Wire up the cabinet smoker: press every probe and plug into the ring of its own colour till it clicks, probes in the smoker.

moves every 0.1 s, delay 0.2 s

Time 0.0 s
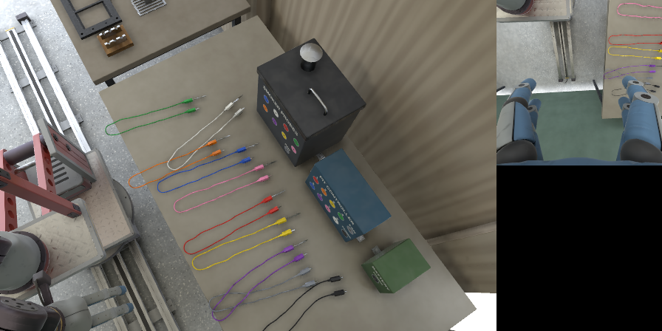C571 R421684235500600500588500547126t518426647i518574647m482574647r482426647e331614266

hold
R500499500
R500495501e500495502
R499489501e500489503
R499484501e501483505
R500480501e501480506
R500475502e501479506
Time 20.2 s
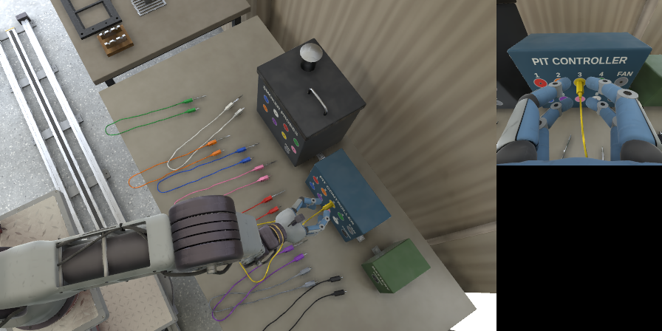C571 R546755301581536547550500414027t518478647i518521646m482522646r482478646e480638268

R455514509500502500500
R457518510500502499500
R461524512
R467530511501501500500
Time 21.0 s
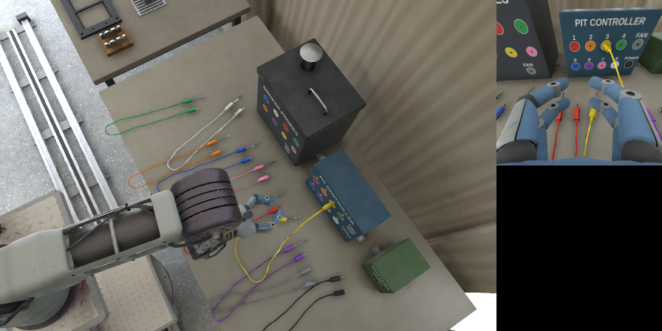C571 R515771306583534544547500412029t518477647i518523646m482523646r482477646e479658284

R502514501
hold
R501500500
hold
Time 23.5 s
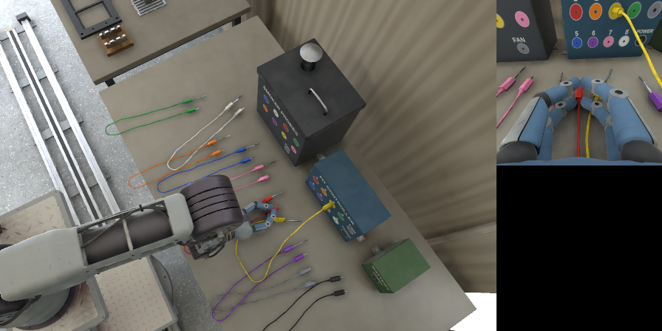C571 R514785307583534544547500412000t518496648i518509648m482509647r482488648e479670285

Rt500504498i500495498m500497498r500505498
Rt500508496i500490495m500491496r500511495
Rt500512494i500485492m500486494r500516493
Rt500513494i500482491m500484493r500518492
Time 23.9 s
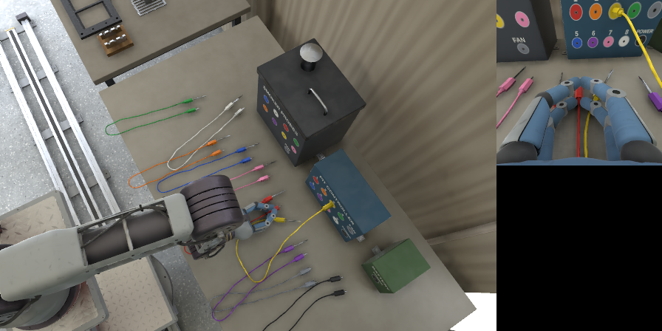C571 R514785307583534544547500412000t518496648i518508648m482508647r482489648e479670285

R500502500500500500500m500484493
hold
hold
hold
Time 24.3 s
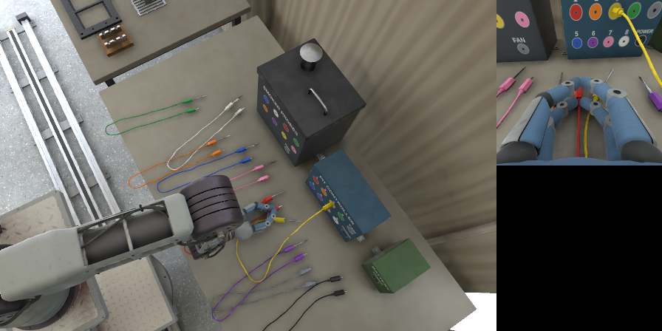C571 R514785307583534544547500412000t518497648i518508648m482508647r482490647e479670285

hold
R499492499
R499481499
R500469500
R503461502500499500500
R508456505500497500500
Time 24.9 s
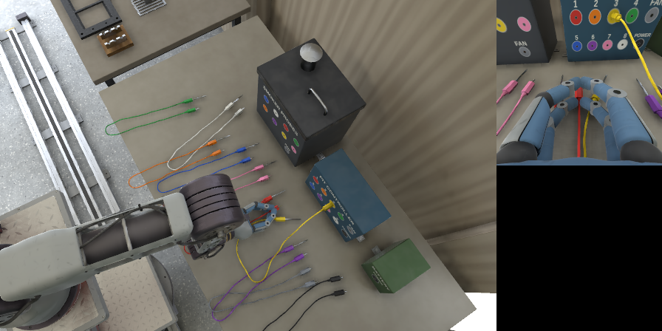C571 R514780306583534544547500412000t518497648i518508648m482508647r482490647e479663285

R515457508500496499500
R523462512500496499500
R530469516500496500500
R534479518
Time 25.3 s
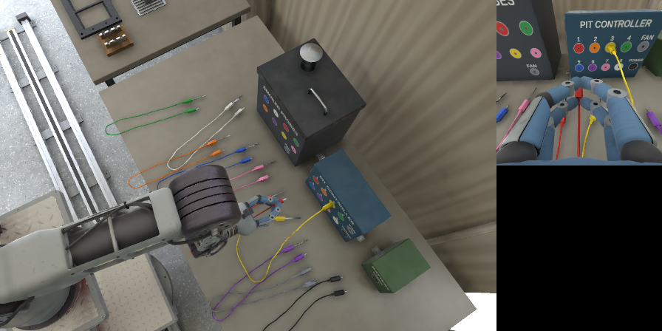C571 R519762309581534547550500414000t518497648i518508648m482508647r482490647e478644283

R532489517
R523503513
R514512508
R506511504
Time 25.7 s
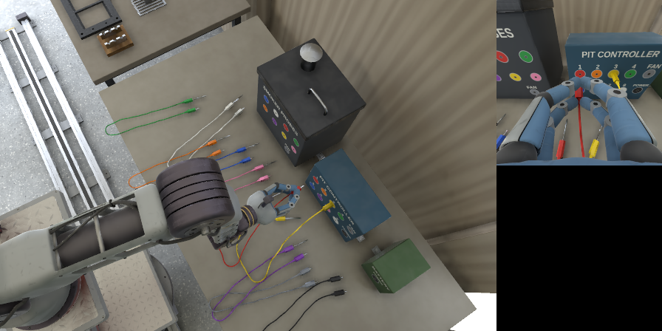C571 R532754316580534549553500415000t518497648i518508648m482508647r482490647e476639283

hold
hold
hold
hold
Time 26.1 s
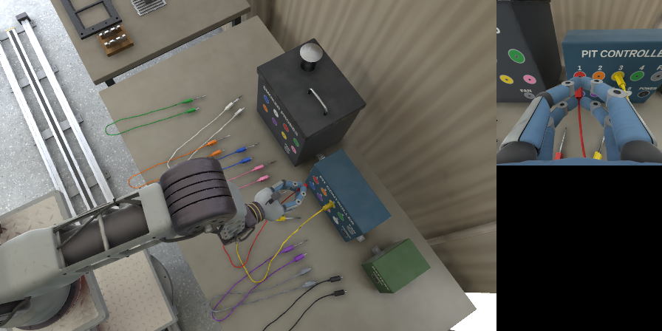C571 R534758318580534549553500415000t518497648i518508648m482508647r482490647e477642284

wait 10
R504500502
R507500504500501500500
R508501505
R508500505500501500500
R507500504
